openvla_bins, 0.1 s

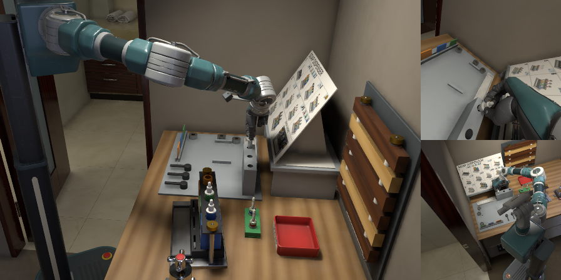R 139 -18 1294, -3 88 47, 7 -47 88, 5, tips 15 35 124, 25 56 125, 6 54 125, -10 40 61, -21 40 55. Base. Camera 750, 2 -88 -47

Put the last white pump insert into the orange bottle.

128 114 121 128 128 128 0 128 128 128 128 127 128 128 128 128 128 128 127 128 129 127 128 128 128
